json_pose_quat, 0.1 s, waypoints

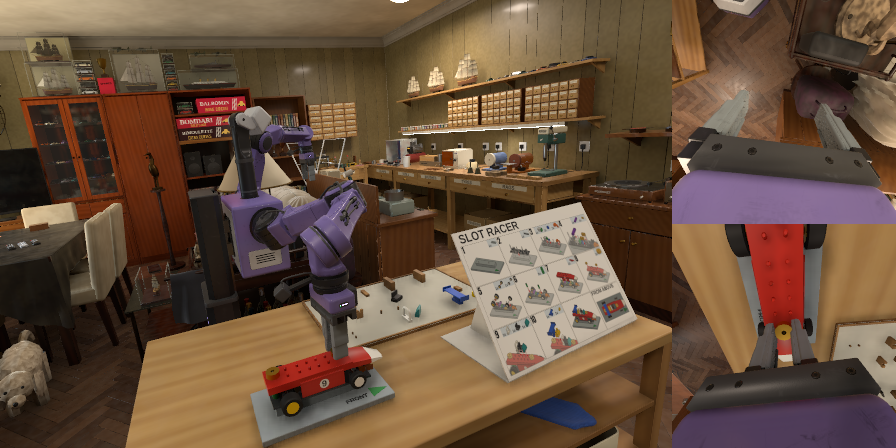R 46 -763 100, 0 0 -100, -7 100 0, 22. L 417 404 288, 0 0 -100, 0 100 0, 94. Base. Camera -164 -1340 492, 36 90 -24, 91 -39 -9
{"right": {"position": [0.046, -0.763, 0.100], "rotation": [0.002, 0.034, -0.999, 0.000], "gripper": 0.022}, "left": {"position": [0.417, 0.404, 0.288], "rotation": [0.000, 0.000, -1.000, 0.000], "gripper": 0.094}, "base": [0.000, 0.000, 0.000]}

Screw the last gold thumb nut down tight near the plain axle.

{"right": {"position": [0.046, -0.763, 0.099], "rotation": [0.002, -0.338, -0.941, -0.001], "gripper": 0.018}, "base": [0.001, 0.000, 0.001]}
